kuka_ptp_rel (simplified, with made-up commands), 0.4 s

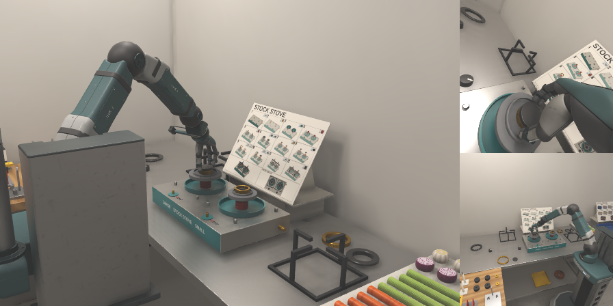R joints 65 35 95 12 0, 346 -565 161, 0 0 -100, 43 -90 0, 60, tips 15 8 124, 24 83 126, 7 83 125. Torso joints 684. Base. Camera -1035 274 695, 79 -54 -29, -56 -83 1

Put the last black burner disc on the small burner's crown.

PTP_REL {A1 -0.12, A2 -1.25, A3 0.02, A4 1.20, A5 0.10}
GRIP(64.8)
SET_thumb({thumb_x -0.1, thumb_y -0.9, thumb_z 0.0})
SET_index({index_x 0.0, index_y 1.5, index_z 0.0})
SET_middle({middle_x 0.0, middle_y 1.5, middle_z 0.0})
